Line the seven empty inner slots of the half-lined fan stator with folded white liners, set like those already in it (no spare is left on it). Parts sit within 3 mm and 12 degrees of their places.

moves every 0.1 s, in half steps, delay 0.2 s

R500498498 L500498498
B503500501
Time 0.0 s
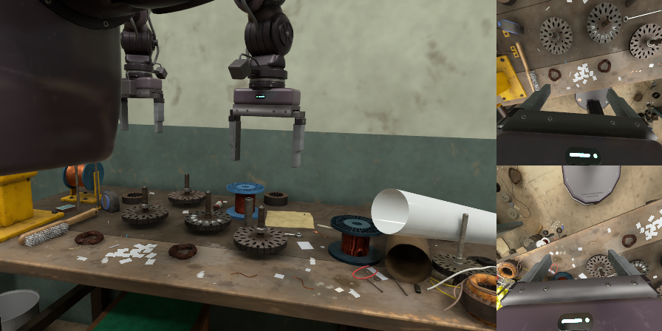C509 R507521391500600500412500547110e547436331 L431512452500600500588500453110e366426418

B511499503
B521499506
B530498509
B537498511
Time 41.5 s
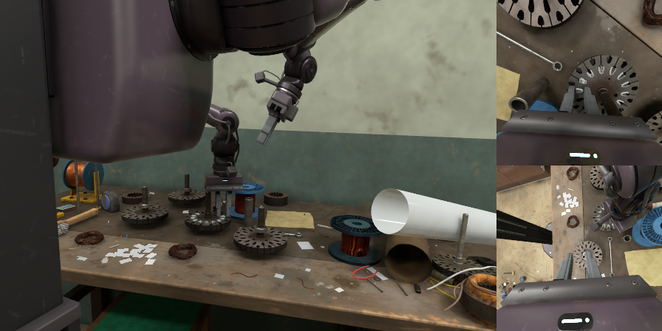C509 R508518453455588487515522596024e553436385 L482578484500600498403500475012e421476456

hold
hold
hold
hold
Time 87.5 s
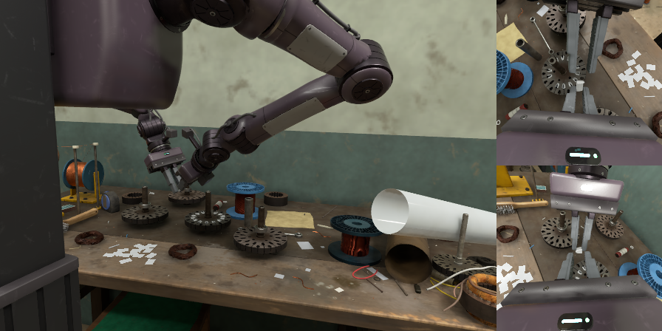C509 R454552474452561563560470574021e551478399 L449559481546585472429515431012e352477472

R483516515
R487514515
R493510510
R496504504500500500488
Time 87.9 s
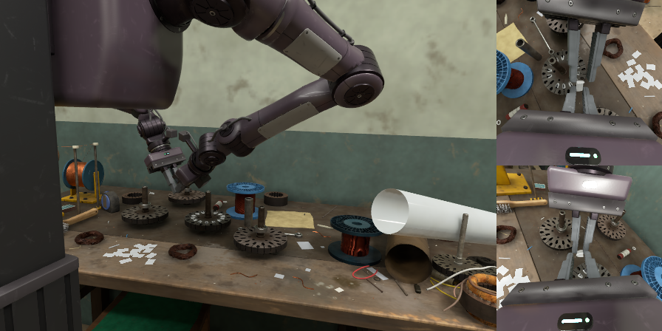C509 R451556477452562563560470574021e547480403 L449559481546585472429515431012e352477472

R498500500
hold
hold
hold
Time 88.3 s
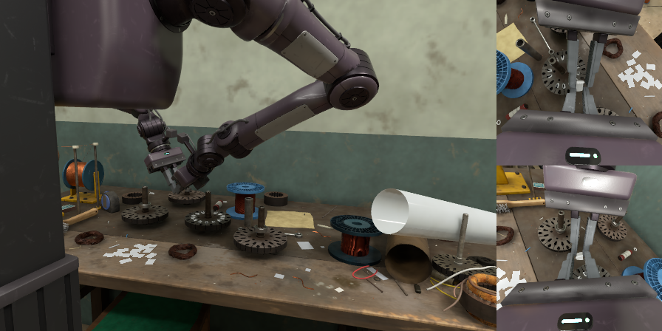C509 R451556478453562563560470574012e546481404 L449559480545585472429515431012e352477472

hold
R500500496500500500496 L500498498500500500512
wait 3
R502496498 L498496498
R507484491500498498500 L490484501
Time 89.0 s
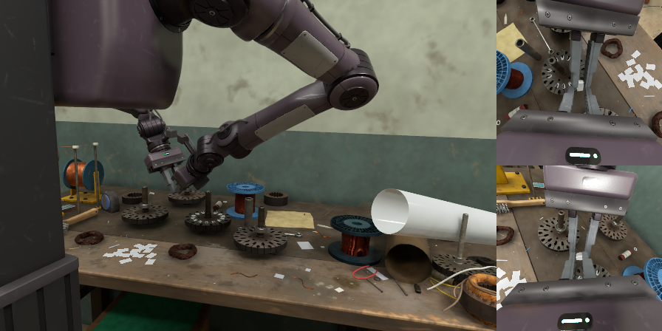C509 R450556478453562563560470574012e546481404 L449559481545585472429515431024e352477472

R512470493497496492500 L478468501498494504500
R500460524489490479500 L453456491493480512500e463470490
R482456561480482463500e449430604 L430448478487464521500
R485460585469474450500e407408636 L414444470486452527500
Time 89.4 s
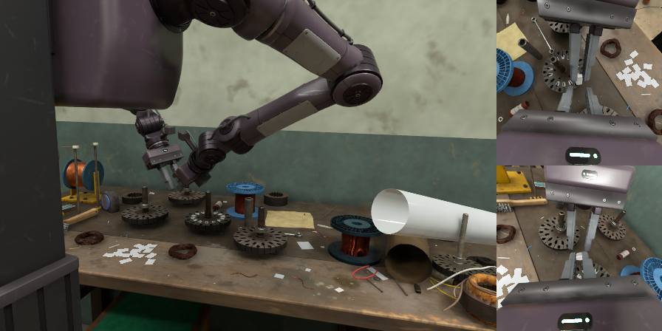C509 R452553478454565560556469577012e547476407 L446554481544585473432513428024e347473471

R500470590462470442500e374406632 L407444464486446529500
R536498558456466443500 L409446462486446529500
R575530517454464447500 L415446461488448527500
R598558490459466457500 L436456468491458523500
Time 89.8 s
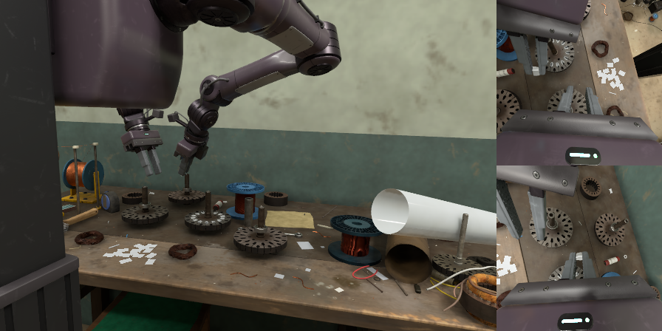C509 R450546496473590534527473592012e524457433 L427542474536591479462493408024e332465462

R595572480466472466500 L458470477495470516500
R565580484479482479500 L479484487497484508500
R527582488490492493500
R507570486
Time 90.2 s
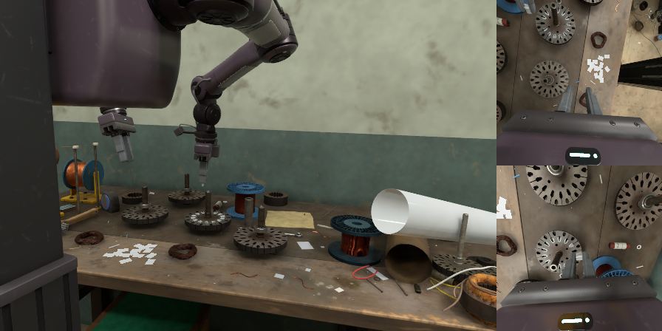C509 R469559495498600503500497600012e509458439 L414534469528594483491485402024e326460456

R501550484
R501526486
hold
hold
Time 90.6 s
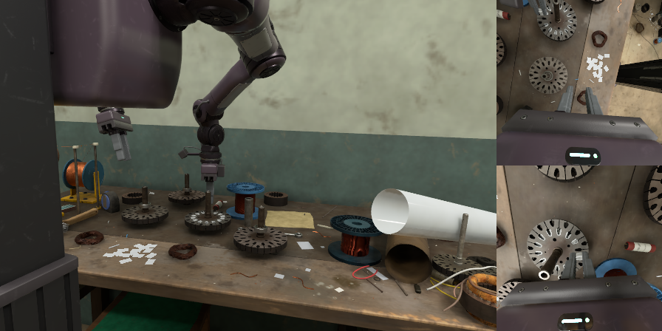C509 R471573492500600500498500600012e506465438 L413534469528594482492484402024e325460456

hold
R498506500500498498500
R498512498
R500510496
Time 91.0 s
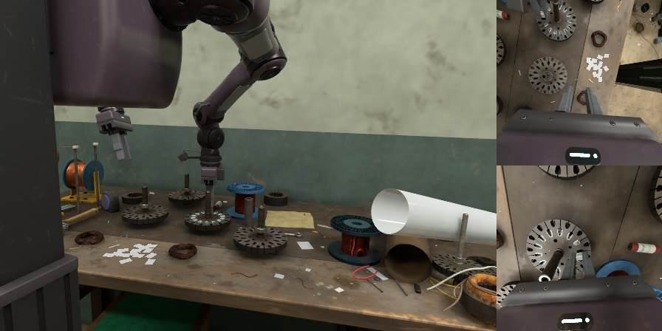C509 R471573492500600500498500600012e506466439 L413534469528594482492484402024e326460456

R504508498
R504506496 L502498496
R502504496
hold
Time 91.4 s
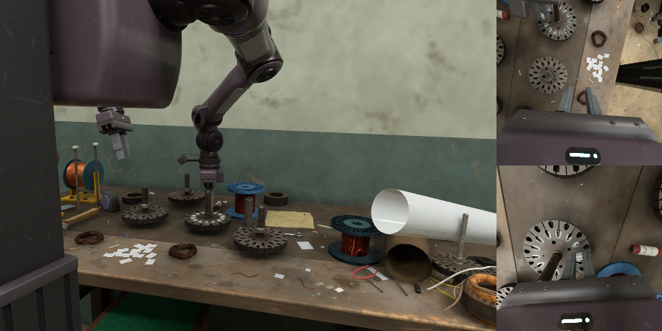C509 R471576492500600500497500600012e504467439 L413534469528594482492484402024e326460456

hold
hold
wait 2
R502496496
hold
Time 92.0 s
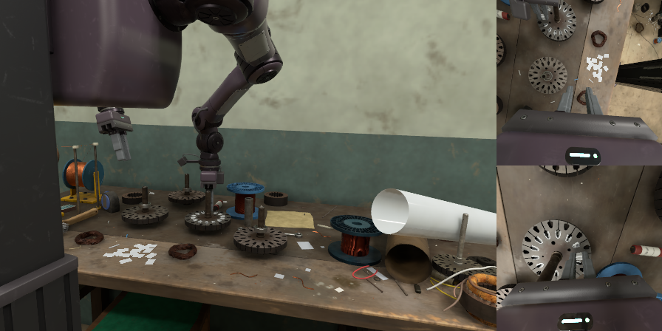C509 R471577492500600500497500600012e504467439 L413534469528594482492484402024e325460456

hold
hold
R500506496
R500512496500502500500
R502510496
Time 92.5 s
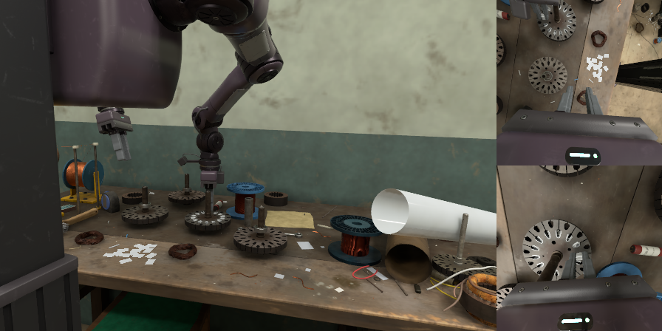C509 R471577492500600500497500600012e504468439 L413534469528594482492484402024e325460456

R502504498500500500510
R500500498500500500506
R500500496
hold
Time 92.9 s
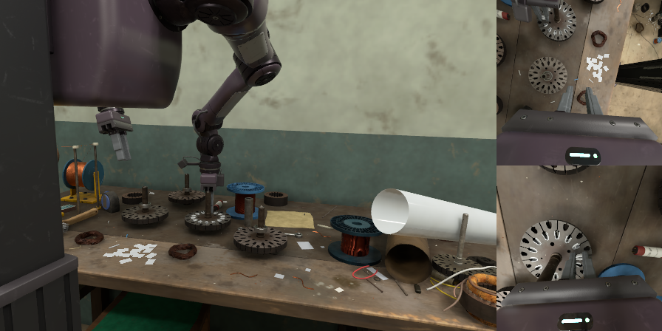C509 R471578492500600500498500600012e503469438 L413534469528594482492484402024e325460456

hold
hold
R502498498502500500492
hold
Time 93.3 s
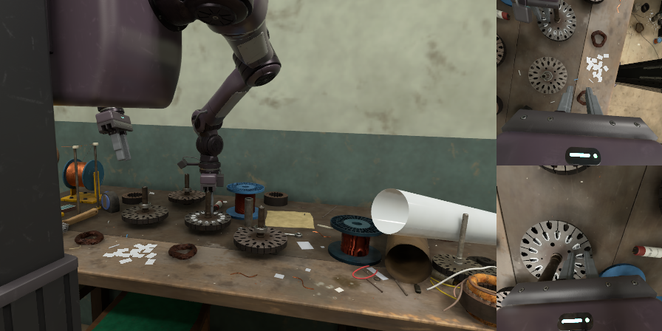C509 R471579492500600500498500600018e503469438 L413534469528594482492484402024e325460456

R502498496500500500500
hold
hold
R500498498500500500506
hold
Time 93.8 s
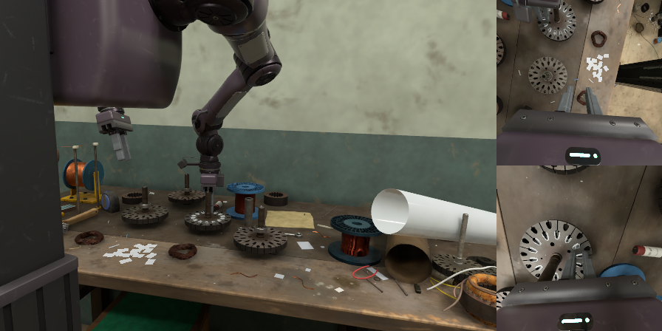C509 R471579492501600500498500600012e504469438 L413534469528594482492484402024e325460456

hold
hold
hold
hold
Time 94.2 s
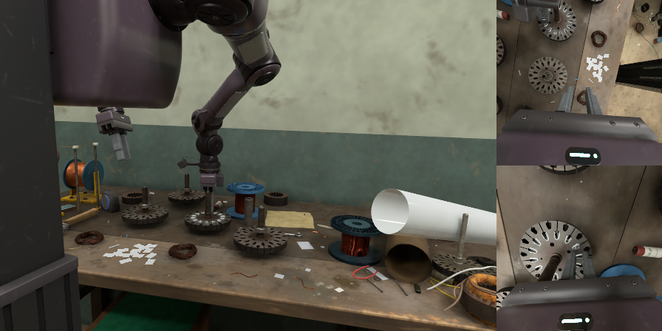C509 R471579492501600500498500600012e503469438 L413534469528594482492484402024e325460456

R502496496
R502484498
R506468502
R526454502
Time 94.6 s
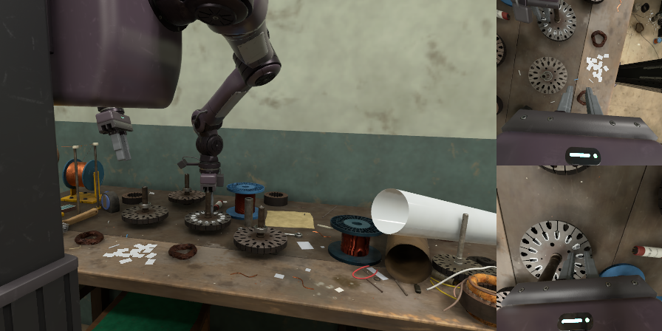C509 R471578492501600500498500600018e504468439 L413534469528594482492484402024e325460456

R550446501
R572440499
R574436497
R534428494
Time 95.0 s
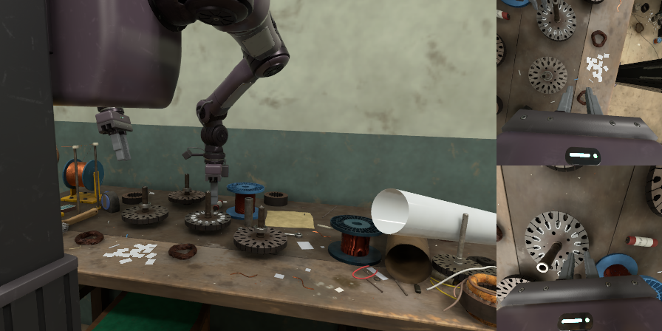C509 R478568493501600500498500600018e513460437 L413534469528594482492484402024e325460456

R480424493
R443434494
R433450494
R445468494
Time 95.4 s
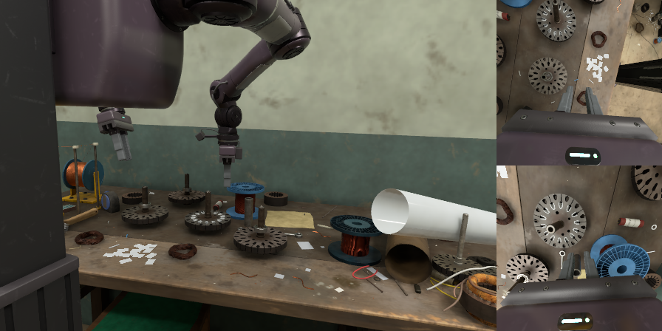C509 R482553493500600500498500600018e517451436 L414534469528594482492484402024e325460456

R466478496
R486490495
R498496496
hold
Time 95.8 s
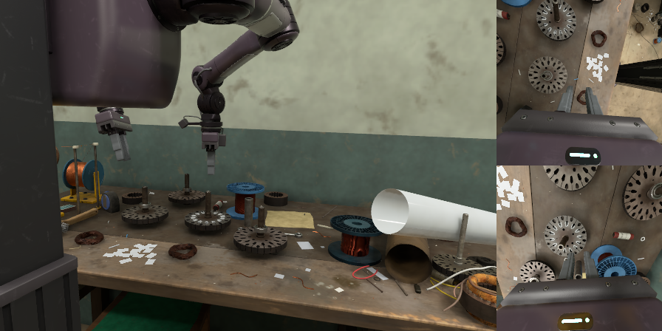C509 R471546492501600500498500600018e513449438 L413534469528594482492484402024e326460456

R500498498
hold
hold
hold
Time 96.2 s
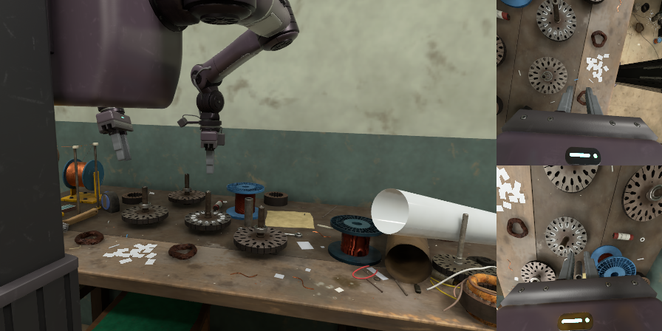C509 R471546492501600500498500600018e513449438 L413534469528594482492484402024e325460456

hold
hold
hold
hold
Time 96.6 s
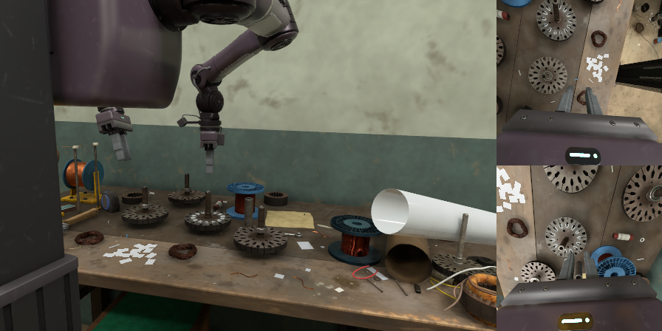C509 R471546492501600500498500600018e513449438 L413534469528594482492484402024e325460456

hold
hold
hold
hold
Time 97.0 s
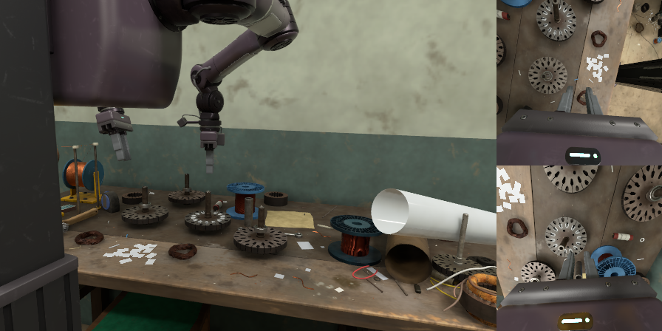C509 R471546492501600500498500600018e513449438 L413534469528594482492484402024e325460456

done
